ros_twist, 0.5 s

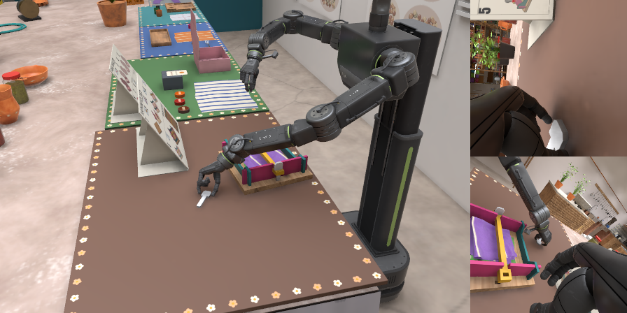R 468 -190 230, 10 14 -98, 56 81 17, 30, tips 12 18 105, 20 61 106, 6 61 106, -8 34 56, -17 33 50. L 725 180 13, 29 48 -83, -86 50 -1, 24, tips 13 -14 104, 13 -65 105, 5 -36 62, -8 -34 55, -18 -33 50. Base. Camera 851 1315 851, -17 -84 -52, -98 21 -2

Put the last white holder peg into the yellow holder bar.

right_twist: {linear: {x: 0.000, y: 0.000, z: 0.000}, angular: {x: 0.00, y: 0.00, z: 0.00}}
right_gripper: {position: 0.030}
right_thumb: {thumb_x: 0.000, thumb_y: 0.000, thumb_z: 0.000}
right_index: {index_x: 0.000, index_y: 0.000, index_z: 0.000}
right_middle: {middle_x: 0.000, middle_y: 0.000, middle_z: 0.000}
right_ring: {ring_x: 0.000, ring_y: 0.000, ring_z: 0.000}
right_little: {little_x: 0.000, little_y: 0.000, little_z: 0.000}
left_twist: {linear: {x: 0.000, y: 0.000, z: 0.001}, angular: {x: 0.00, y: 0.00, z: 0.00}}
left_gripper: {position: 0.024}
left_thumb: {thumb_x: 0.000, thumb_y: 0.000, thumb_z: 0.000}
left_index: {index_x: 0.000, index_y: 0.000, index_z: 0.000}
left_middle: {middle_x: 0.000, middle_y: 0.000, middle_z: 0.000}
left_ring: {ring_x: 0.000, ring_y: 0.000, ring_z: 0.000}
left_little: {little_x: 0.000, little_y: 0.000, little_z: 0.000}
cmd_vel: {linear: {x: 0.000, y: 0.000}, angular: {z: 0.000}}
